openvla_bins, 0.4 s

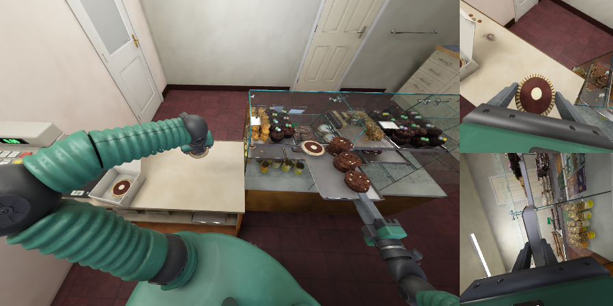R 486 171 573, 4 -70 71, 0 71 70, 25. L -137 -20 662, -17 17 97, 94 -27 21, 89. Base. Head 25 52. Camera 1711, 0 -62 -79

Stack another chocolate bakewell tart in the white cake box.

128 128 128 128 128 128 0 52 125 126 129 100 94 206 128 128 128 128 128
